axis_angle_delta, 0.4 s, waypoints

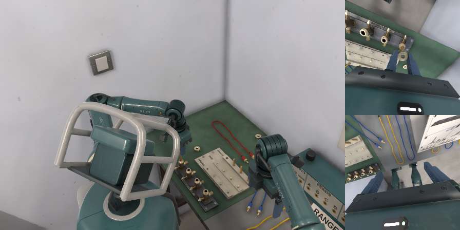R 413 -51 267, 0 0 -100, 0 -100 0, 110. L 323 369 126, 1 1 -100, -25 97 0, 25. Base. Camera -5 -517 1096, 26 73 -64, 92 -39 -8

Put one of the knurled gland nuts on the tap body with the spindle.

left position: 0.0 -0.1 -0.3; rotation: -0.34 -0.55 0.76 0.2; gripper: 1.4
